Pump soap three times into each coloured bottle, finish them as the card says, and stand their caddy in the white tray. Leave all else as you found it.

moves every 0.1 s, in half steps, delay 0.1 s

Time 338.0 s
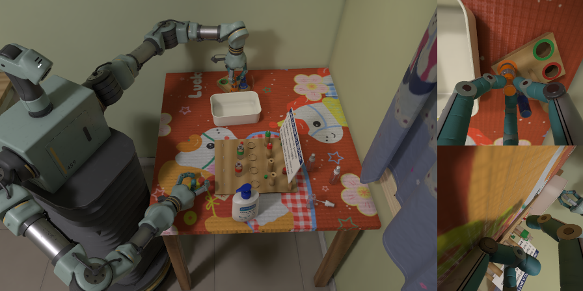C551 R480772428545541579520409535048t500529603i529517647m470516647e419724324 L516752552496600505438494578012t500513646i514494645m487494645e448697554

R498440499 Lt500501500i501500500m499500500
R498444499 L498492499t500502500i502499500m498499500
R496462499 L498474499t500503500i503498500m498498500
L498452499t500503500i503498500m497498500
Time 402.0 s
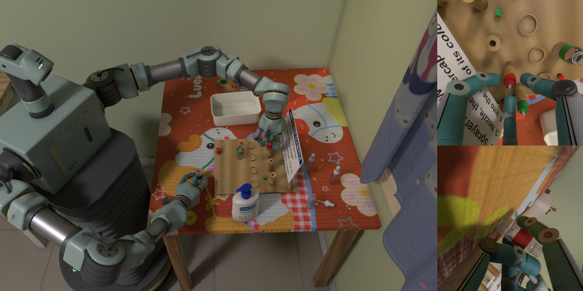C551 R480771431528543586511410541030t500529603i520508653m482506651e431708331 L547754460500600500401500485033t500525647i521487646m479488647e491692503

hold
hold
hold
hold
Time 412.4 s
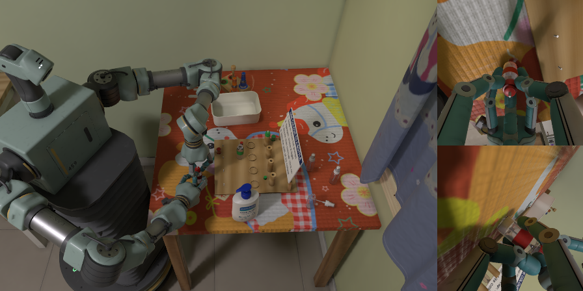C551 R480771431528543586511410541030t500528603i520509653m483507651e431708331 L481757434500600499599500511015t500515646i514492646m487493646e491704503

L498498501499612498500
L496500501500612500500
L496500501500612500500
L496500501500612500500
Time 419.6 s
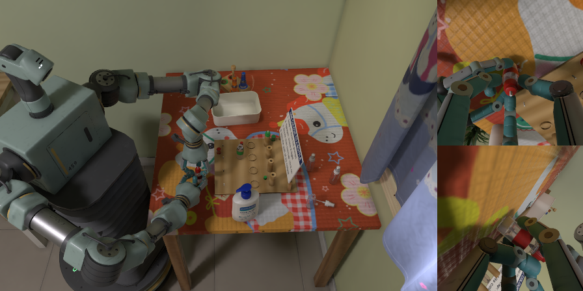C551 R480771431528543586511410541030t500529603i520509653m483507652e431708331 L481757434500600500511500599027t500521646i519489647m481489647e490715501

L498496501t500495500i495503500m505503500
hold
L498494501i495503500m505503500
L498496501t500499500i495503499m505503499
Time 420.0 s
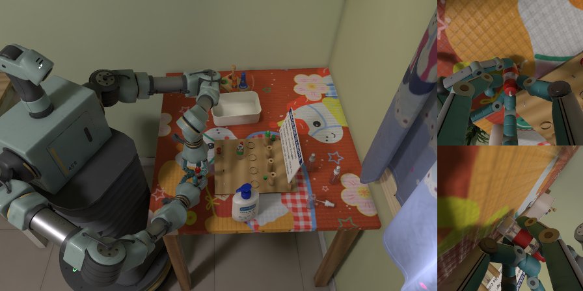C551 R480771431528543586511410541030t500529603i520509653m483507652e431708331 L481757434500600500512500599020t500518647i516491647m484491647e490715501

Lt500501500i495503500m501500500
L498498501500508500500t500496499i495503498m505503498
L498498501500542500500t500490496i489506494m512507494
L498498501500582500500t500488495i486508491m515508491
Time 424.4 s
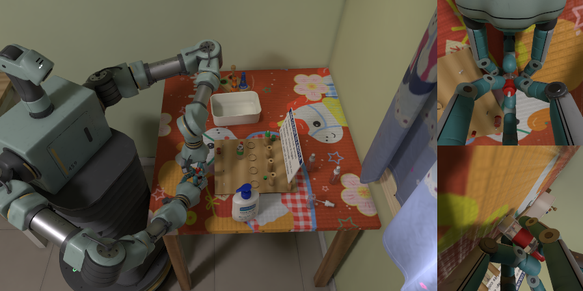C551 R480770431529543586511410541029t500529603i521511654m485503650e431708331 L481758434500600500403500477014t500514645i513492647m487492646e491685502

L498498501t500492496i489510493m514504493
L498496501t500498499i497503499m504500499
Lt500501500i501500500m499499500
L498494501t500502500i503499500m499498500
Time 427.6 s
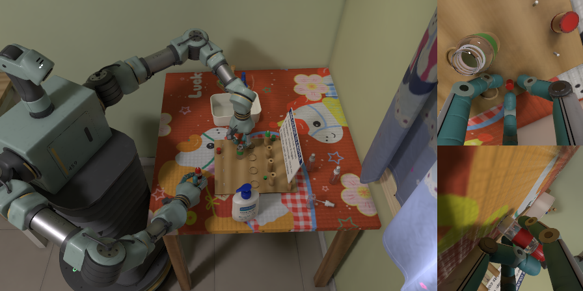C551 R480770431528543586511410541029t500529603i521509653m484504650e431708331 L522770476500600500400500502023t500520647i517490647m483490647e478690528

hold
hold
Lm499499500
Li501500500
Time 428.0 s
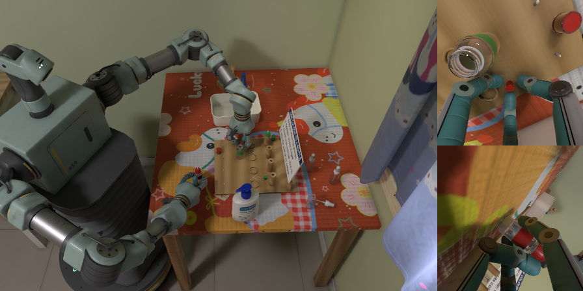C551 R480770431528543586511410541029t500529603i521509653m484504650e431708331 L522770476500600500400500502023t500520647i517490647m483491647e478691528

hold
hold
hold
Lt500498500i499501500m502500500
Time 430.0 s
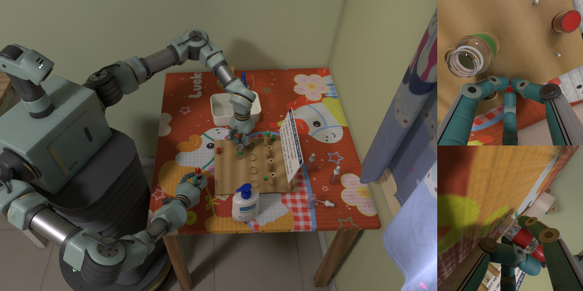C551 R480770431528543586511410541029t500529603i521509653m484504650e431708331 L522770476500600500400500503007t500510646i510495646m488493647e478691528

hold
L498496499
L498482499e503488495
L495464497
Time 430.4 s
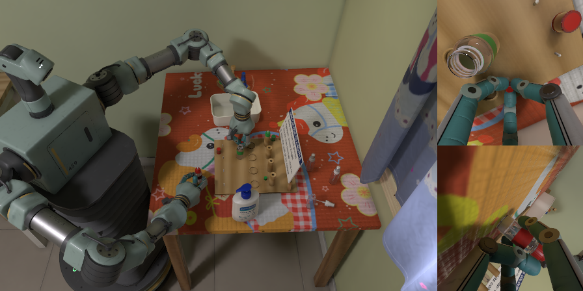C551 R480770431528543586511410541029t500529603i521509653m484504650e431708331 L522770476500600500400500503007t500510646i509495646m488493647e478690528

L489436491
L480416483
L467398468
L453388454
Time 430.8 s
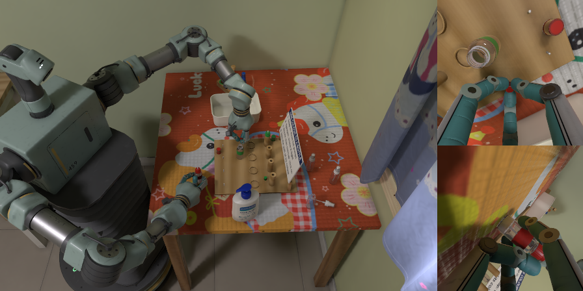C551 R480770431528543586511410541029t500529603i521509653m484504650e431708331 L520760474500600500400500503007t500510646i509495646m488493647e477685529

L435400436
L417422421
L405452408
L396476400
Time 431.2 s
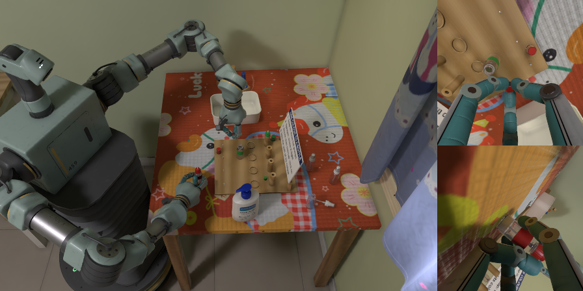C551 R480770431528543586511410541029t500529603i521509653m484504650e431708331 L511746465501600500400501503007t500510646i509495646m488493647e478680527

L393490396
L393498396e542482418
L399502401
L406506409
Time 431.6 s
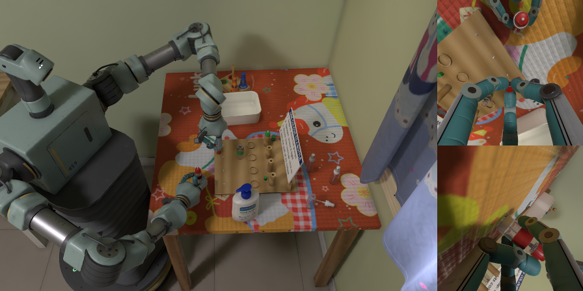C551 R480770431528543586511410541029t500529603i521509653m484504650e431708331 L494743448501600500400501503007t500510646i509495646m488493647e484677517

L429516432
L456524459
L480522481
hold
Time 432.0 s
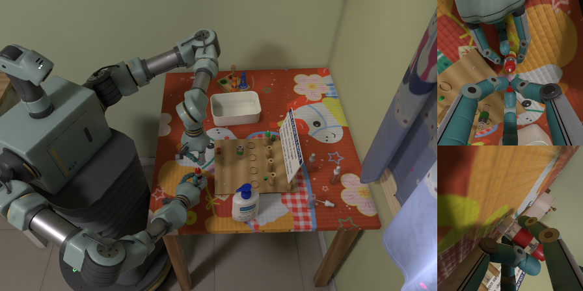C551 R480770431528543586511410541029t500529603i521509653m484504651e431708331 L481746435500600501400500503007t500510646i509495646m488493647e489676504

L495504497
hold
hold
hold
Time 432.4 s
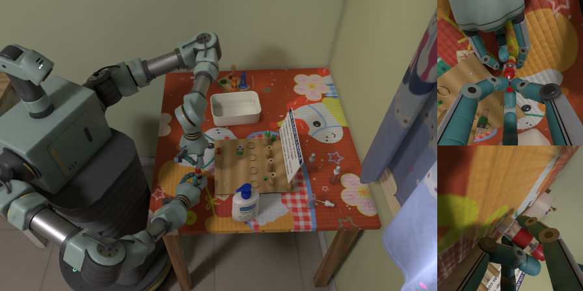C551 R480770431528543586511410541029t500529603i521509653m484504651e431708331 L480747434500600500400500503007t500510646i509495646m488493647e490678503

hold
hold
L497504497
L496512495
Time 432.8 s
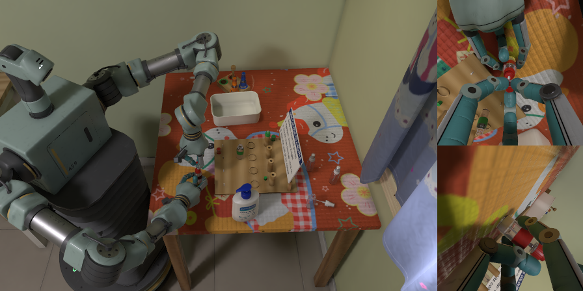C551 R480770431528543586511410541029t500529603i521509653m484504651e431708331 L480748434500600500400500503007t500510646i509495646m488493647e490678503

L496514495
L497512497
L498510499
L498508499
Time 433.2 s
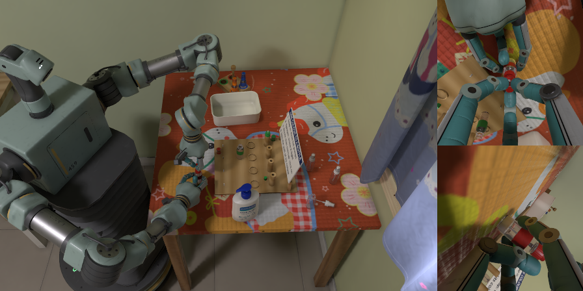C551 R480770431528543586511410541029t500529603i521509653m484504651e431708331 L480750434500600500400500503007t500510646i509495646m488493647e491679502

L498506499
L498504499
hold
hold
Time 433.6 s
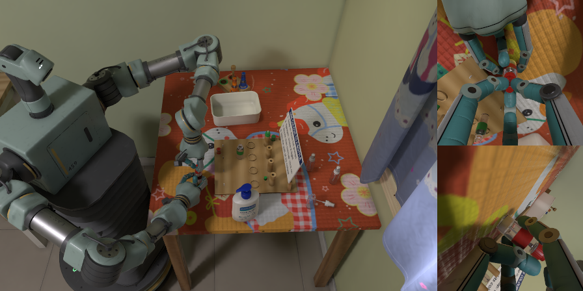C551 R480770431528543586511410541029t500529603i521509653m484504651e431708331 L480751434500600500400500503007t500510646i509495646m488493647e491680502

Lm511507494
hold
hold
hold
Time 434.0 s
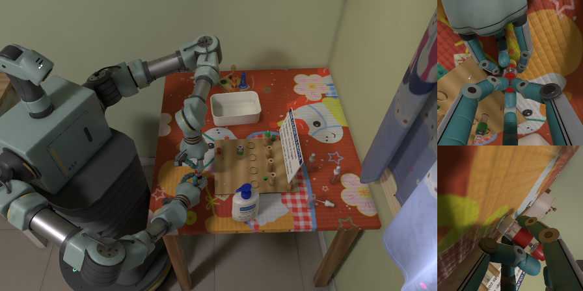C551 R480770431528543586511410541029t500529603i521509653m484504651e431708331 L480751434500600500400500503007t500510646i509495646m488494647e491680502

Lt500494497i492504496m509505496
L498498501t500498499i497501499m503502499
Lt500501500i501500500m499500500
Lt500502500i502499500m498499500
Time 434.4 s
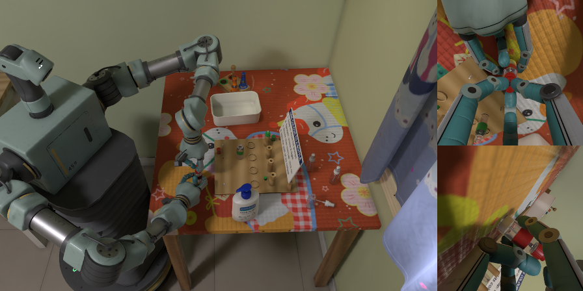C551 R480770431528543586511410541029t500529603i521509653m484504651e431708331 L480751434500600500400500503007t500510646i509495646m487493647e491680502

Lt500503500i503498500m497498500
Lt500504500i504498500m497498500
L498494501t500506500i505497500m497497499
L498492501m499499499
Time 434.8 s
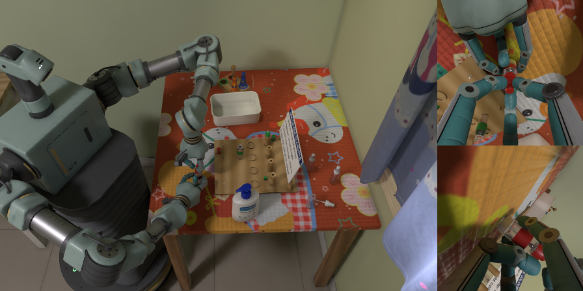C551 R480771431528543586511410541029t500529603i521509653m484504651e431708331 L480751434500600500400500503014t500513646i512493646m485492647e491680502

L500490500
L501488502
L500480500
L498474501
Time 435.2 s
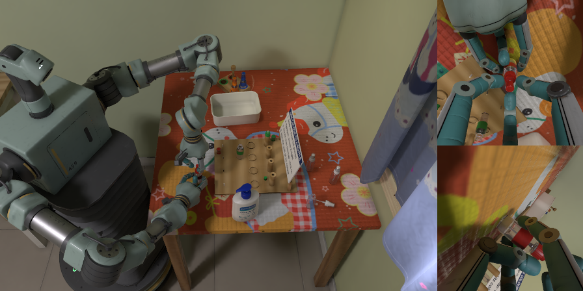C551 R480771431528543586511410541029t500529603i521509653m484504651e431708331 L481750434500600500400500503021t500518646i516491646m483491646e490679502

L498478499
hold
L498494501
hold
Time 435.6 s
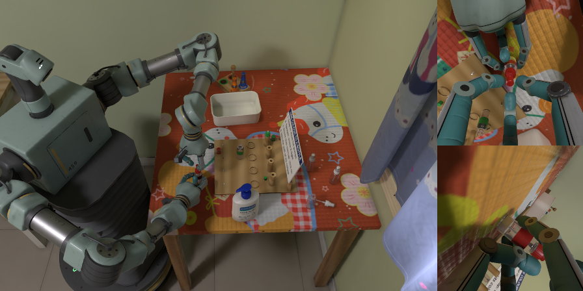C551 R480770431528543586511410541029t500529603i521509653m484504651e431708331 L481747434500600500400500503021t500518646i516491646m483491646e490678503

hold
hold
hold
hold
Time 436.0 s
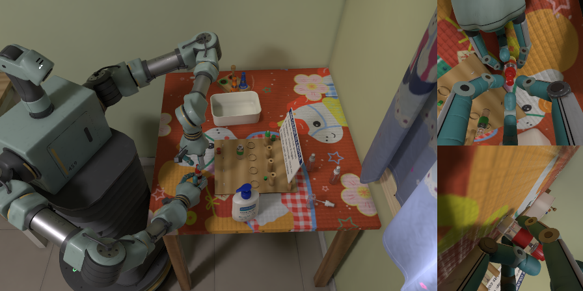C551 R480771431528543586511410541029t500529603i521509653m484504651e431708331 L481747434500600500400500503021t500518646i516491646m483491646e490677503

Lt500496500i496502500m504502500
L498498501
Lt500496500i496502500m504502500
Lt500496500i496502500m504502500
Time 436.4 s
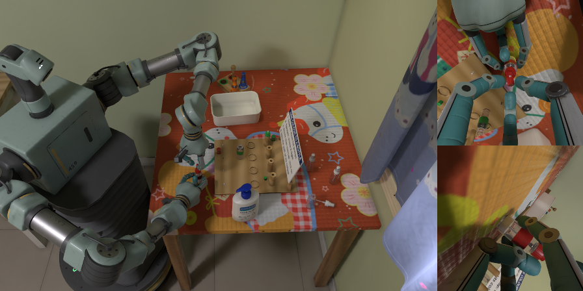C551 R480771431528543586511410541029t500529603i521509653m484504651e431708331 L481747434500600500400500503016t500515646i514492647m486492647e490677503

Lt500496500i496502500m504502500
Lt500496500i496502500m504502500
Lt500496500i496502500m504503500
Lt500496500i496502500m504503500
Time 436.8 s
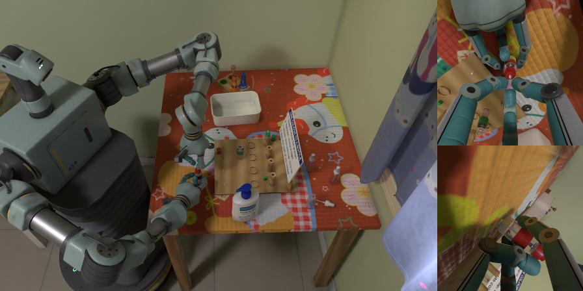C551 R480771431528543586511410541029t500529603i521509653m484504651e431708331 L481747434500600500400500503006t500511646i510494647m490494647e490678503

L498500499t500496500i496502500m505503500
Lt500496500i495503500m505502500
Lt500496498i495503497m506503497
Lt500495497i494504496m506504496
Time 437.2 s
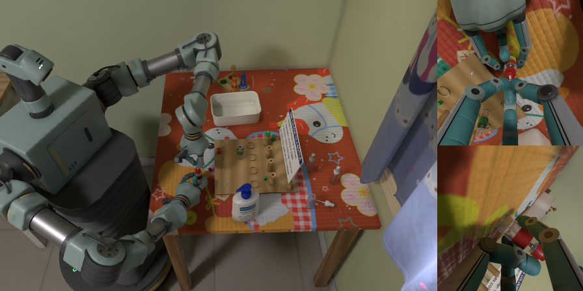C551 R480771431528543586511410541029t500529603i521509653m484504651e431708331 L481748434500600500400500503000t500508647i507496648m493496648e490678503

Lt500495498i493504496m507504496
L498496501t500495498
hold
hold
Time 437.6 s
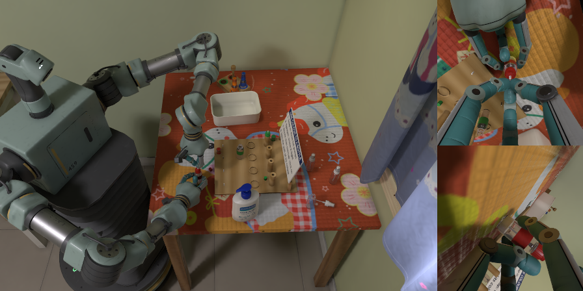C551 R480771431528543586511410541029t500529603i521509653m484504651e431708331 L481748434500600500400500503000t500507647i506496647m493496647e490678503

L498498501
L496500501
hold
L496502501
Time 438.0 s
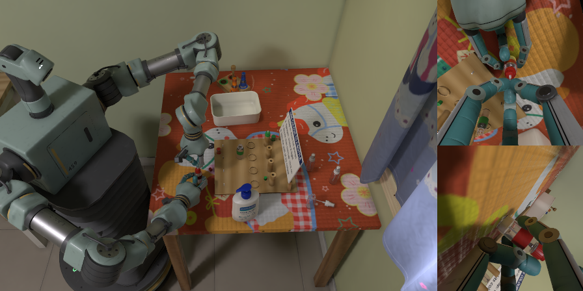C551 R480771431528543586511410541029t500529603i521509653m484504651e431708331 L481748434500600500400500503000t500507647i506496647m493496648e490678503

L498502499
L497502497
L495502497
L495502497
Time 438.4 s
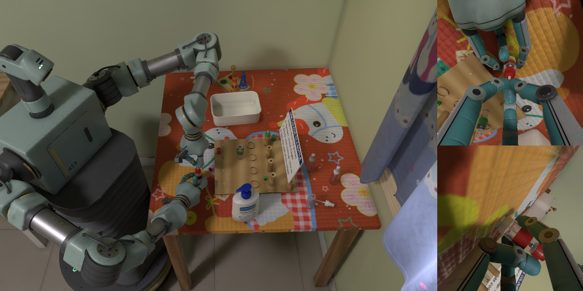C551 R480771431528543586511410541029t500529603i521509653m484504651e431708331 L481748434500600500400500503000t500507647i506496647m493496648e490678503

hold
Li494503497m506503497
Lt500496498
hold
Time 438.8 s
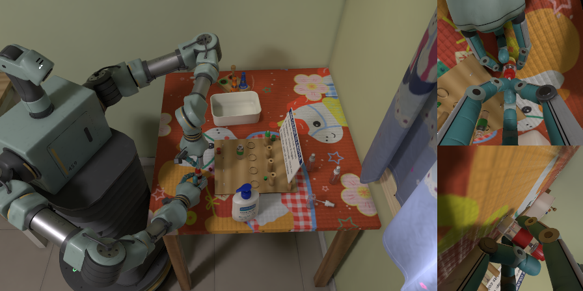C551 R480771431528543586511410541029t500529603i521509653m484504651e431708331 L480749434500600500400500503000t500507647i506496647m493496648e490678503

hold
L499476502t500498498i496502497m504502497
L505456511t500505499i503498498m498498498
L521444533t500512499i510494499m490494499
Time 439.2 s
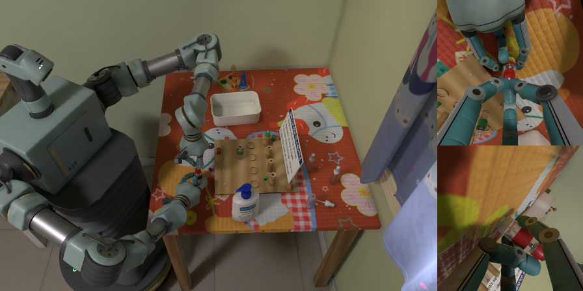C551 R480771431528543586511410541029t500529603i521509653m484504651e431708331 L481747435500600500400500503000t500508647i506496647m493496647e490677504

L534446559t500514500i512493500m488493500
L549452579
L551458587t500505500
L546468576t500501500i502499500m498499500
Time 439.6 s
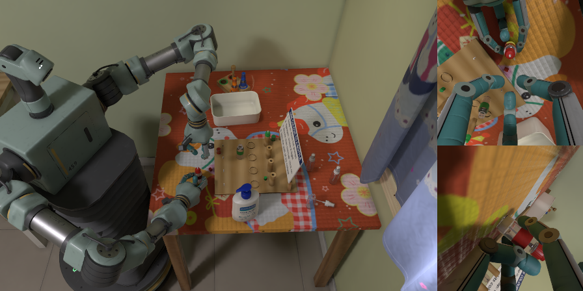C551 R480771431528543586511410541029t500529603i521509653m484504651e431708331 L486740443500600500400500503023t500520646i516490647m484490647e485675513

L534476559
L521484533
hold
hold
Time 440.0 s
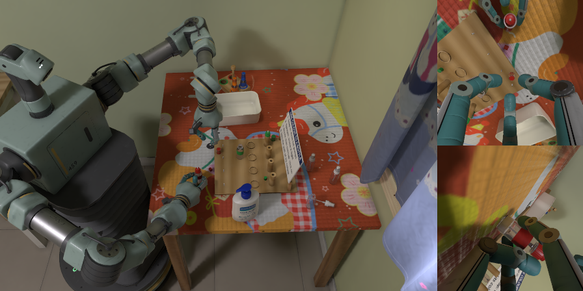C551 R480771431528543586511410541029t500529603i521509653m484504651e431708331 L493735454500600499400500503027t500522646i518489647m482489647e479675523

hold
hold
hold
hold
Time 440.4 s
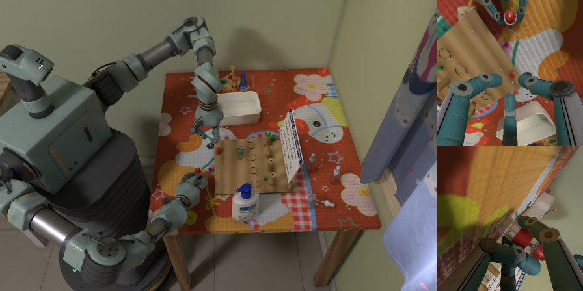C551 R480771431528543586511410541029t500529603i521509653m484504651e431708331 L493735454500600500400500503027t500522646i518489647m482489647e479675523

hold
hold
hold
hold
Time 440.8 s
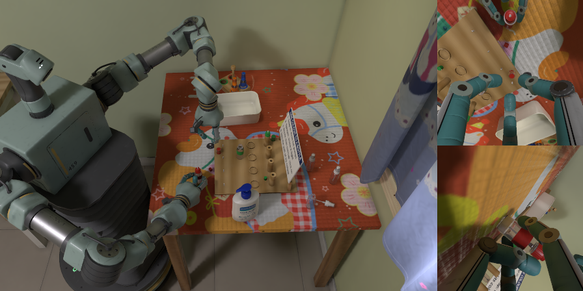C551 R480771431528543586511410541029t500529603i521509653m484504651e431708331 L493735454500600500400500503027t500522646i518489647m482489647e479675523

L498504499500484500500i499501500m501501500
L496512495500466500500t500494498i492505496m509505496
L495526491500440500500t500497500i498501500m502501500
L494538487500418500500t500493498i491505496m509505496
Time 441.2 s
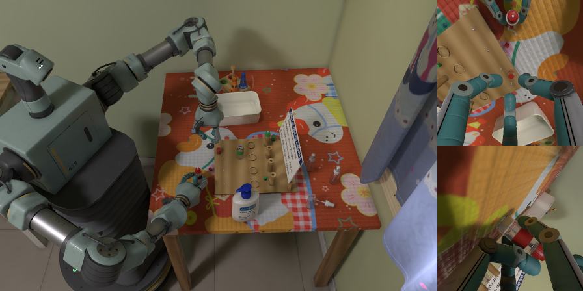C551 R480771431528543586511410541029t500529603i521509653m484504651e431708331 L493737454500600500400500491019t500519646i515491645m485491645e480676522

L494552481500400500500t500501501i503499502m497499502
L494560479499388498500e520532475
L493564477499384498500
L492562480499382498500
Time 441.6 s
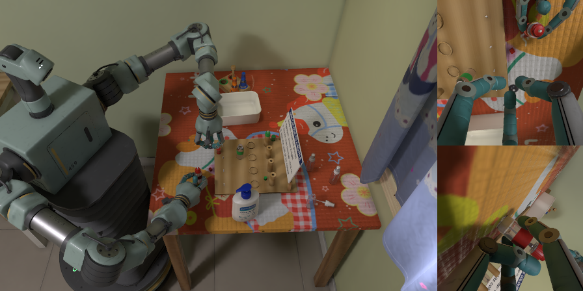C551 R480771431528543586511410541029t500529603i521509653m484504651e431708331 L493744451500600500416500445017t500518646i514492646m486492646e482680520

L492558481500382500500m499499500
L493552483500382500500
L495546485500382500500
L496542487499384498500
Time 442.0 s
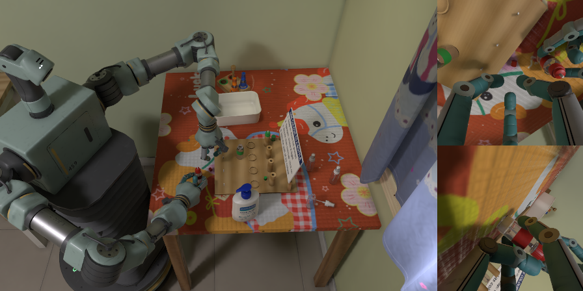C551 R480771431528543586511410541029t500529603i521509653m484504651e431708331 L492755448500600500470500404021t500519646i517491647m484491647e485687517

L495534491499388498500
L496528493499400498500
L496524495500426500500
L497522497500454500500
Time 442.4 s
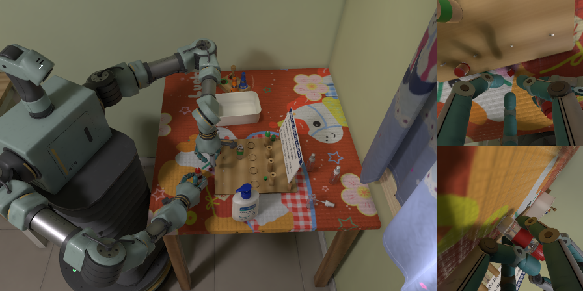C551 R480771431528543586511410541029t500529603i521509653m484504651e431708331 L491762446500600500535500406022t500519646i517491647m484491646e486693515

L498516499
hold
L498500499
hold
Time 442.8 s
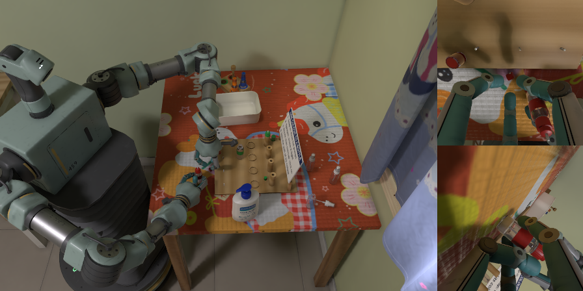C551 R480771431528543586511410541029t500529603i521509653m484504651e431708331 L491765446500600500553500415022t500519646i517491647m484491646e486696515

hold
hold
L496514499
L492532502498500499500
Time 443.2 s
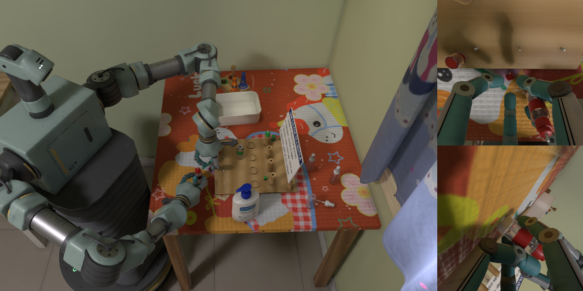C551 R480771431528543586511410541029t500529603i521509653m484504651e431708331 L491765446500600500553500415022t500519646i517491647m484491646e486696515

L492542502
L494538502
hold
L498510499
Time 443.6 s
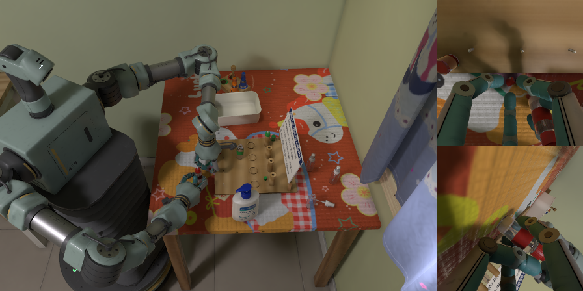C551 R480771431528543586511410541029t500529603i521509653m484504651e431708331 L491772446500600499553499415022t500519646i517491647m484491646e486700515

hold
hold
hold
hold
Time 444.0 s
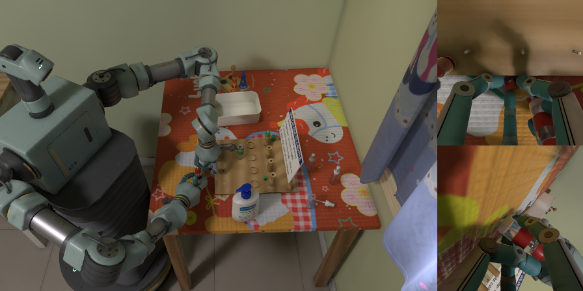C551 R480771431528543586511410541029t500529603i521509653m484504651e431708331 L491773446501600499553499415021t500519646i516491646m484491646e486700515

hold
hold
hold
L498498501501500502500t500497500i498501500m502501500
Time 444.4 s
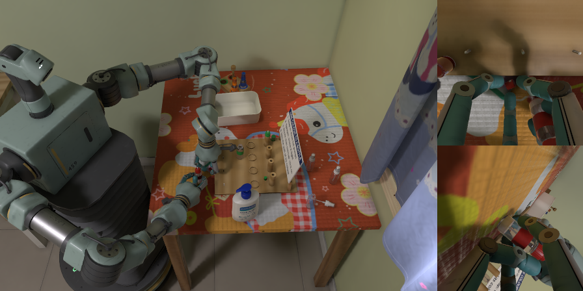C551 R480771431528543586511410541029t500529603i521509653m484504651e431708331 L491773446501600499553499415021t500519646i516491646m484491646e486700515

Lt500496500i496502500m504502500
L500498500502498501500t500496500
Lt500496500i496502500m504502500
Lt500496500i496502500m504502500
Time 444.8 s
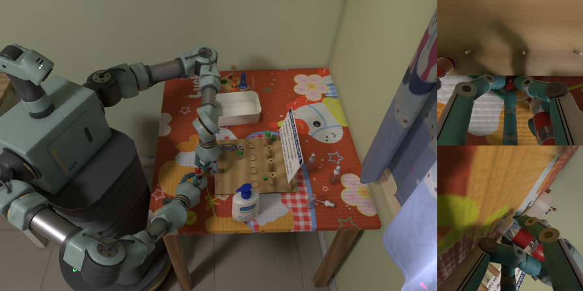C551 R480771431528543586511410541029t500529603i521509653m484504651e431708331 L491773446500600500553500415015t500515646i514492646m486492646e486700515

L498498499500500500500t500496500i496503500m504502500
Lt500500499i499501499m501501499
Lt500497498i495503497m505503497
Lt500496497i493504495m507504495
